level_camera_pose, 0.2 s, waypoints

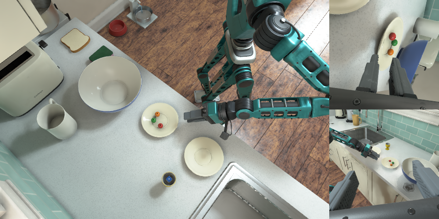R 33 511 829, 5 28 -96, -96 -26 -12, 94. L 96 850 331, -88 48 3, -48 -88 1, 22. Camera 905, 0 92 39, 100 0 0
R508628457505528404404474488094 L524712333412548503452412501022

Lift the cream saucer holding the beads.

L520716333412548503452412501022
